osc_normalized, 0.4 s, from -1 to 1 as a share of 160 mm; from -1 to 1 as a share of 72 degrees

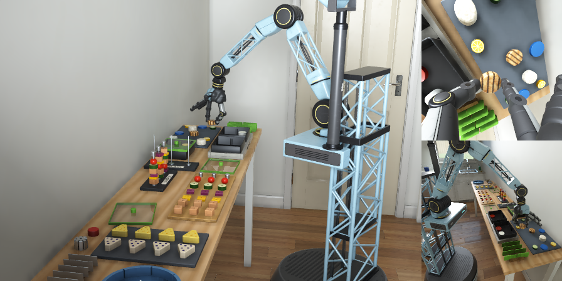R 738 51 993, 19 0 -98, 98 -1 19, 41, tips 0 -35 176, 30 126 155, 0 30 192, -30 126 155. Base. Camera -1099 2315 1688, 61 -75 -27, -77 -63 0

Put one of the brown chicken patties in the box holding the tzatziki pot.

[-0.456, -0.190, -0.029, -0.005, -0.039, -0.338, 0.65, 0.000, 0.000, 0.000, 0.000, 0.000, 0.000, 0.000, 0.000, 0.000, 0.000, 0.000, 0.000, 0.000, 0.000, 0.000]
